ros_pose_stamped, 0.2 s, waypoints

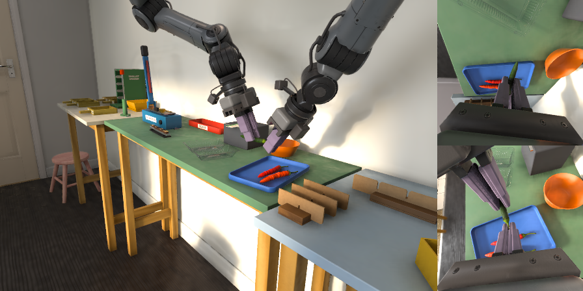R 381 -74 73, 1 59 -81, 100 0 2, 2. L 372 -13 91, 22 -33 -92, 98 4 22, 12. Base. Camera -158 -547 276, 59 76 -28, 79 -61 1
right_pose: {position: {x: 0.3808, y: -0.0744, z: 0.0730}, orientation: {x: -0.671, y: -0.673, z: -0.226, w: 0.214}}
right_gripper: {position: 0.0022}
left_pose: {position: {x: 0.3720, y: -0.0131, z: 0.0905}, orientation: {x: 0.692, y: 0.693, z: -0.038, w: 0.196}}
left_gripper: {position: 0.0116}
base: {forward: 0.0000, left: 0.0000, turn_left: 0.000}

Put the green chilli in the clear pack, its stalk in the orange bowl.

right_pose: {position: {x: 0.3810, y: -0.0781, z: 0.0730}, orientation: {x: -0.673, y: -0.671, z: -0.225, w: 0.215}}
right_gripper: {position: 0.0005}
left_pose: {position: {x: 0.3722, y: -0.0101, z: 0.0905}, orientation: {x: 0.691, y: 0.695, z: -0.038, w: 0.196}}
left_gripper: {position: 0.0097}
base: {forward: -0.0001, left: 0.0001, turn_left: 0.000}
